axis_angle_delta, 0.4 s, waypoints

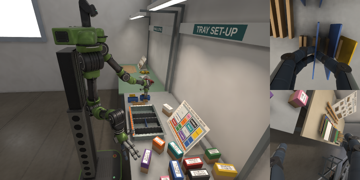R 299 -545 1135, 42 -65 -63, 35 -53 77, 126, tips 0 -75 146, 12 74 147, -12 74 147. L 579 502 912, 0 0 -100, -1 100 0, 0, tips 0 8 144, 12 -6 146, -12 -6 146. Base. Camera 257 -1029 1791, 10 89 -45, 99 -10 2

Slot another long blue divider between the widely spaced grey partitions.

right position: 0.0 0.0 0.0; rotation: 0.99 -0.11 0.01 0.1; thumb: 0.0 0.0 0.0; index: 0.0 0.0 0.0; middle: 0.0 0.0 0.0
left position: -0.1 -0.1 5.1; gripper: 0.0; thumb: 0.0 -2.3 -1.4; index: 0.0 1.8 -1.0; middle: 0.0 2.1 -1.1
base: 0.0 0.0 0.0
